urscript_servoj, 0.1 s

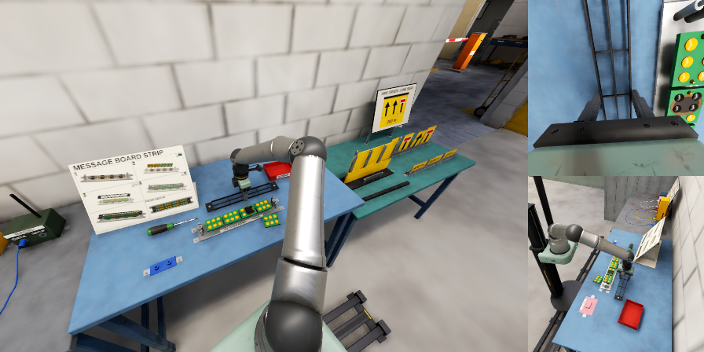R joints 51 59 50 88 -51 58 -65, 587 -201 25, -1 0 -100, -98 20 1, 55. Torso joints 553. Base. Camera 1 100 713, 61 -44 -66, -59 -81 0
servoj([0.8979, 1.0233, 0.8715, 1.5423, -0.8825, 1.0131, -1.1412])
rq_move(127)
set_torso([0.553])
set_base([0.000, 0.000, 0.0000])

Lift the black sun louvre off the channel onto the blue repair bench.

servoj([0.8934, 1.0357, 0.8571, 1.5482, -0.8926, 0.9916, -1.1336])
rq_move(151)
set_base([0.000, 0.000, -0.0002])
